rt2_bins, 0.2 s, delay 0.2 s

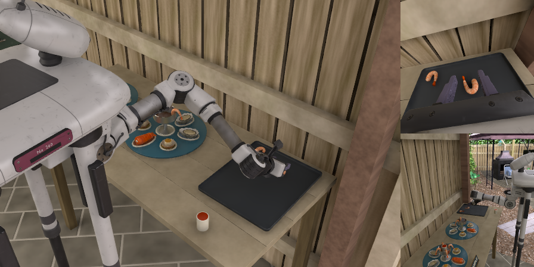R 757 -370 59, 86 -4 -51, -5 -100 0, 49. Base. Camera -340 -847 1051, 64 49 -60, 61 -79 0

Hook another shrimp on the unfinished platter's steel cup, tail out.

0 128 127 119 128 128 128 142 128 128 128
